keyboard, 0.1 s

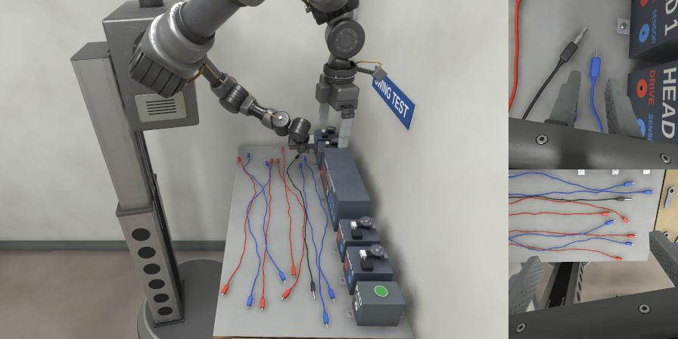R 175 350 679, 0 100 0, 18 0 -98, 110. L 201 747 1250, 19 81 55, 98 -12 -16, 26. Base. Camera 1590, -2 56 83, 100 3 0

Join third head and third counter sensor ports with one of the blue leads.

-
